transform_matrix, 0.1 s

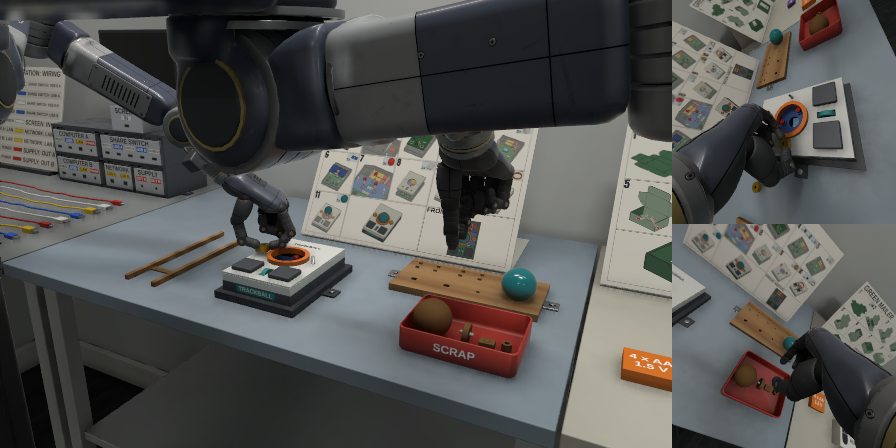R 370 -294 153, 0 0 -100, 100 0 0, 12, tips 15 28 124, 15 66 126, 6 44 74, -10 40 66, -21 39 59. L 427 43 48, -1 1 -100, -48 88 1, 5, tips 18 -32 106, 18 -60 108, 7 -44 65, -10 -41 58, -21 -41 52. Base. Camera -270 -466 382, 83 45 -32, 48 -88 0
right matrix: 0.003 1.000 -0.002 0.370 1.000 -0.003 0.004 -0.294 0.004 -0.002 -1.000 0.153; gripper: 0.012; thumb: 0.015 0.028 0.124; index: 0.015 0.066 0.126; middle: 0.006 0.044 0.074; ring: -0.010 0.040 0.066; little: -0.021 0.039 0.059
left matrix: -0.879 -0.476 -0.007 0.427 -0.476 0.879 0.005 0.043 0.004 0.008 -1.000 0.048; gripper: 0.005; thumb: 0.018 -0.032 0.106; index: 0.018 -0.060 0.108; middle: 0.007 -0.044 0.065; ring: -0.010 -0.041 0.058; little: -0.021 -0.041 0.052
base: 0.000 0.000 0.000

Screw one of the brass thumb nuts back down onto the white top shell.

right matrix: 0.003 1.000 -0.002 0.370 1.000 -0.003 0.005 -0.294 0.005 -0.002 -1.000 0.153; thumb: 0.015 0.027 0.124; middle: 0.006 0.043 0.074
left matrix: -0.954 -0.300 -0.002 0.427 -0.300 0.954 0.001 0.043 0.001 0.001 -1.000 0.049; gripper: 0.000; thumb: 0.018 -0.037 0.104; index: 0.019 -0.053 0.105; middle: 0.007 -0.045 0.063; ring: -0.010 -0.041 0.057
